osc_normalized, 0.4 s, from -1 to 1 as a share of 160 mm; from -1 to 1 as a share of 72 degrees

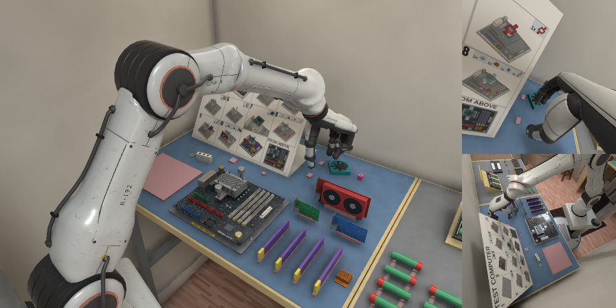R 783 92 77, -2 -1 -100, 100 -5 -1, 69, tips 21 21 177, 34 112 178, 9 112 178, -14 57 94, -30 56 85. Base. Camera 65 -424 667, 49 67 -56, 79 -61 -4

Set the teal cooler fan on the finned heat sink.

[0.153, -0.038, -0.033, 0.000, -0.004, 0.234, -0.02, 0.000, 0.000, 0.000, 0.000, 0.000, 0.000, 0.000, 0.000, 0.000, 0.000, 0.000, 0.000, 0.000, 0.000, 0.000, 0.000, 0.000, 0.000]
